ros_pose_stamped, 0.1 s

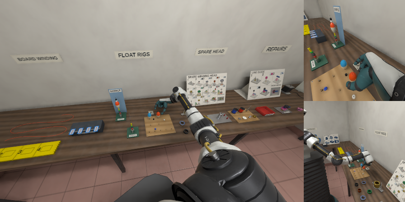R 511 -424 100, -10 57 -82, 98 18 0, 41, tips 15 8 124, 15 85 125, 6 44 74, -10 40 66, -22 39 60. Base. Head -34 40. Camera 72 -53 707, 62 -42 -66, -56 -83 1
pose: {position: {x: 0.5107, y: -0.4240, z: 0.0997}, orientation: {x: -0.612, y: -0.731, z: -0.193, w: 0.232}}
gripper: {position: 0.0411}
thumb: {thumb_x: 0.0154, thumb_y: 0.0081, thumb_z: 0.1243}
index: {index_x: 0.0152, index_y: 0.0848, index_z: 0.1254}
middle: {middle_x: 0.0065, middle_y: 0.0436, middle_z: 0.0738}
ring: {ring_x: -0.0101, ring_y: 0.0402, ring_z: 0.0657}
little: {little_x: -0.0215, little_y: 0.0390, little_z: 0.0595}
base: {forward: 0.0000, left: 0.0000, turn_left: 0.000}
head: {pan: -0.593, tilt: 0.703}

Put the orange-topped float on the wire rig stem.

pose: {position: {x: 0.5112, y: -0.4241, z: 0.0961}, orientation: {x: -0.613, y: -0.731, z: -0.193, w: 0.232}}
gripper: {position: 0.0393}
thumb: {thumb_x: 0.0154, thumb_y: 0.0111, thumb_z: 0.1243}
index: {index_x: 0.0153, index_y: 0.0819, index_z: 0.1255}
middle: {middle_x: 0.0065, middle_y: 0.0436, middle_z: 0.0739}
ring: {ring_x: -0.0102, ring_y: 0.0404, ring_z: 0.0655}
little: {little_x: -0.0207, little_y: 0.0391, little_z: 0.0588}
